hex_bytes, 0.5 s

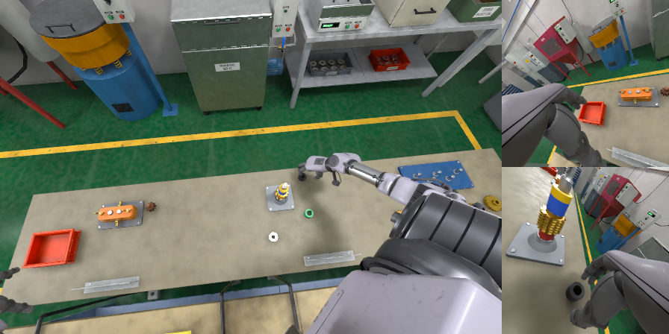R 277 928 381, 0 100 0, -92 0 40, 56, tips 15 12 124, 24 82 125, 5 83 125, -11 40 66, -27 38 59. L -606 631 -69, 0 100 0, 72 0 -69, 96, tips 15 12 123, 26 -105 124, 5 -106 125, -16 -106 122, -40 -102 103. Base. Camera 990, 0 91 41, 100 0 0

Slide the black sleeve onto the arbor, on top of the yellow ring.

7FB8E098B8008008007337FF82D8007FA7E28008007E5800800800800800800800800800800800800800000800800800800800800800800800800800800800800800800800800
